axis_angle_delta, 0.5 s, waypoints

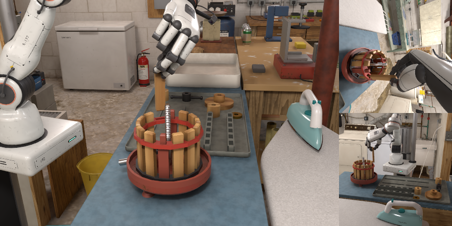R 591 12 301, -48 -39 -79, 60 -80 2, 7, tips 21 51 177, 34 79 179, 8 81 178, -15 61 80, -31 60 72. Base. Camera 940 -816 538, -34 86 -38, 93 36 -2

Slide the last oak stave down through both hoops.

position: 0.0 -0.4 -2.9; rotation: -0.87 -0.44 0.21 1.8; gripper: 0.0; thumb: 0.1 1.1 -0.3; index: -0.1 -0.6 -0.2; middle: 0.0 -0.6 -0.2; ring: 0.0 0.0 0.0; little: 0.1 0.0 0.0
base: 0.0 0.0 0.0
